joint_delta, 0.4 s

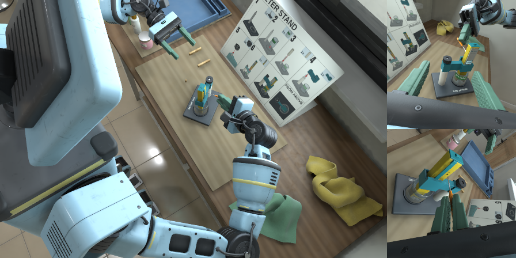R joints 62 47 -52 99 -67 54 -116, 489 -112 165, 11 89 -44, 52 32 79, 6. L joints 64 48 -54 99 -54 47 -63, 496 106 202, 13 -96 -27, -99 -13 0, 70. Torso joints 499. Base. Camera 148 -382 965, 23 28 -93, 79 -61 1

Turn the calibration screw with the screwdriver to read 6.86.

R505498492507489497518494
